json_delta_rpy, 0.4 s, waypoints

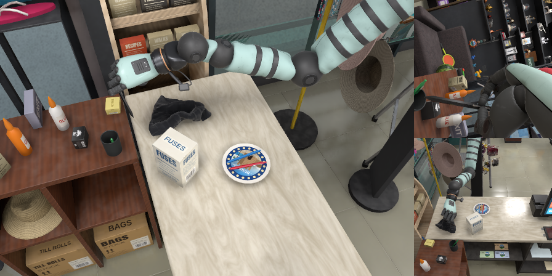R 731 -156 216, 55 -47 -69, 82 43 37, 0, tips 16 36 108, 21 53 110, 5 44 67, -12 41 59, -27 39 54. Base. Camera 719 554 866, -20 -58 -79, -95 32 0

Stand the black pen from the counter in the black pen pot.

{"arm": {"position": {"x": 54.9, "y": -3.7, "z": -32.1}, "rotation": {"roll": -8.8, "pitch": -4.9, "yaw": 13.5}, "thumb": {"thumb_x": 0.9, "thumb_y": 8.0, "thumb_z": -3.9}, "index": {"index_x": -1.0, "index_y": -7.2, "index_z": -4.0}, "middle": {"middle_x": 0.0, "middle_y": 1.5, "middle_z": -3.2}, "ring": {"ring_x": -0.1, "ring_y": 1.8, "ring_z": -2.9}, "little": {"little_x": -0.1, "little_y": 0.5, "little_z": -1.5}}, "base": {"forward": 0.0, "left": 0.3, "turn_left": 0.0}}
